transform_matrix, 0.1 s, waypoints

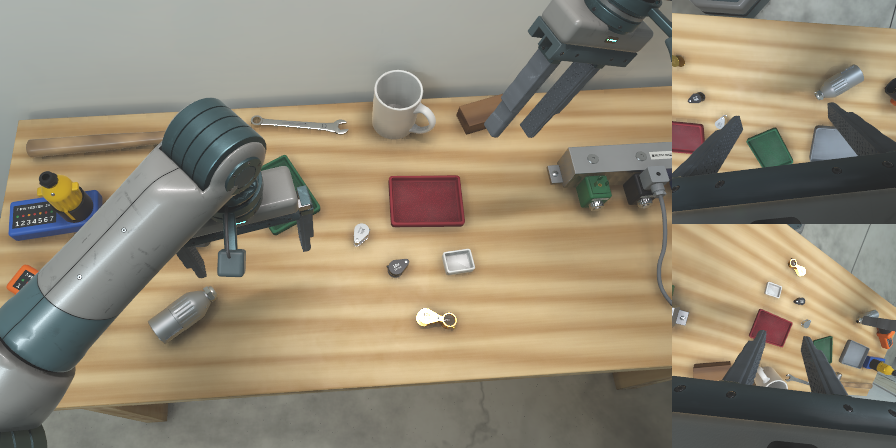R 712 1 240, -21 37 -90, -20 89 41, 53. L 589 345 158, -1 0 -100, -21 98 1, 128. Camera 332 257 840, 39 -3 -92, -7 -100 1
right matrix: -0.956 -0.200 -0.214 0.712 -0.269 0.888 0.372 0.001 0.115 0.414 -0.903 0.240; gripper: 0.053
left matrix: -0.979 -0.205 -0.007 0.589 -0.206 0.979 0.005 0.345 0.005 0.006 -1.000 0.158; gripper: 0.128

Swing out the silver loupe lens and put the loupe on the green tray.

right matrix: -0.904 -0.268 -0.334 0.708 -0.421 0.704 0.572 0.001 0.082 0.658 -0.749 0.234; gripper: 0.040
left matrix: -0.880 -0.475 0.000 0.623 -0.475 0.880 0.003 0.279 -0.001 0.002 -1.000 0.141; gripper: 0.088
